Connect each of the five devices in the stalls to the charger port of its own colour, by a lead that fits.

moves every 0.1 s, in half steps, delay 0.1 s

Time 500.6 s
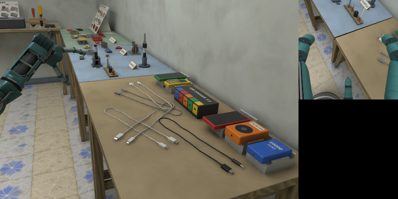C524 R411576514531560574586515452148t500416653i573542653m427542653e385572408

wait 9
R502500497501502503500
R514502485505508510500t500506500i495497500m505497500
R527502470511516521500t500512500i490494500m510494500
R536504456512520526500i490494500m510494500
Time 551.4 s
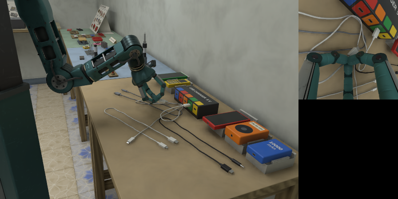C524 R510598476554584498542471414000t500491638i505503636m492505638e427570456

R528510523500462498500
R528508523500462498500
R530508521500464498500
R534510521500476500500
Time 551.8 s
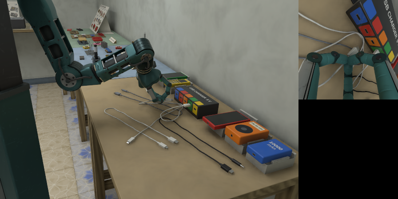C524 R516599481554583512562470427000t500491638i505503636m492505638e433568457

R536508519500490500500
R523504512
hold
hold
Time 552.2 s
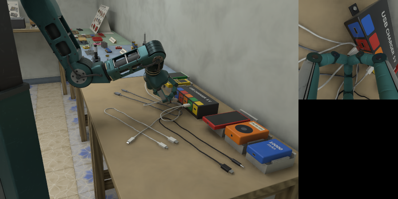C524 R522601485553583518570470435000t500491638i505503636m492505638e441565458

hold
R500500500501502486500
R500500500500504476500
R498498500500502482500
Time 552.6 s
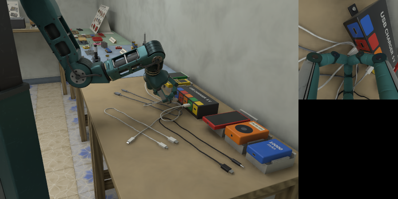C524 R523601485558579518567466434000t500491638i505503636m492505638e436567457

hold
R500500500500500498500
hold
hold
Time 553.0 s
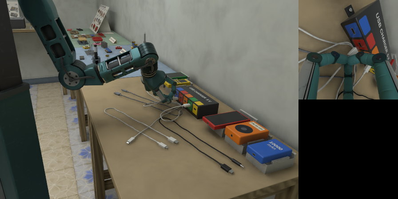C524 R523601485563576517564462434000t500491638i505503636m492505638e434568457

R502500502500498496500
R504500504501496492500
R506500505501496494500
R508500503
